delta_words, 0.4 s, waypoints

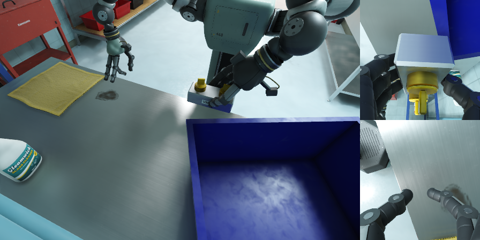R -224 502 703, 21 97 -12, -57 3 -82, 20, tips 0 -19 145, 23 101 131, 0 18 146, -23 101 131. L 119 346 381, -52 84 16, -34 -4 -94, 48, tips 0 34 144, 23 -32 146, 0 -32 146, -23 -32 147. Camera 634, 3 77 63, 100 -4 0

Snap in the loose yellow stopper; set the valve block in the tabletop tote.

R away 1 open 1t500500500i500502498m500500500r500502498 L right 121 up 3 near 110 ccw 12 close 15t500460483i500523494m500522494r500522494
